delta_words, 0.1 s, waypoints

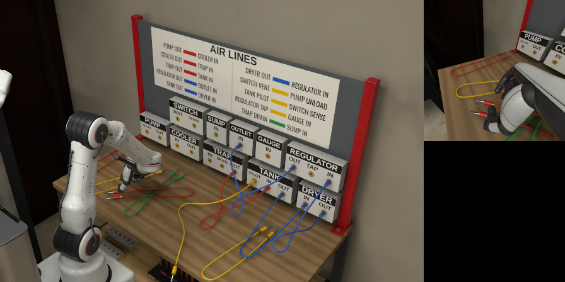R -383 1192 1561, -50 86 -1, -3 -1 100, 23, tips 24 35 155, 24 97 157, 9 62 105, -14 57 94, -30 56 85. Base. Camera 1251, 0 53 85, 100 0 0

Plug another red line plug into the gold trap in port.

R left 12 down 19 away 1 tipnear 1 ccw 6 tipleft 3 close 1t500500500i500500500m500500500r500501498l500500500 B500500500
